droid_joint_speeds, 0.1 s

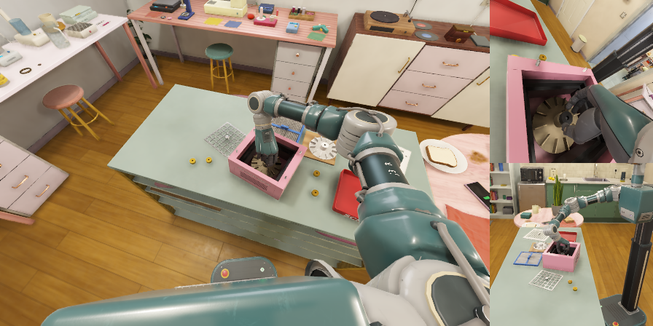R joints 72 26 -91 67 98 -105 -147, 503 -133 77, 1 1 -100, -99 -16 -1, 27, tips 15 25 124, 23 68 125, 6 67 125, -10 41 60, -22 40 55. Torso joints 760. Base. Head -5 58. Camera 123 -9 667, 53 -4 -85, -9 -100 0

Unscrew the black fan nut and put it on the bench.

[0.00, 0.00, 0.00, 0.01, 0.00, 0.00, 0.01, 0.60, 0.000, 0.000, 0.000, 0.000, 0.000, 0.000, 0.000, 0.000, 0.000, 0.000, 0.000, 0.000, 0.000, 0.000, 0.000, 0.000, 0.001, 0.000, 0.01, 0.00, 0.00]
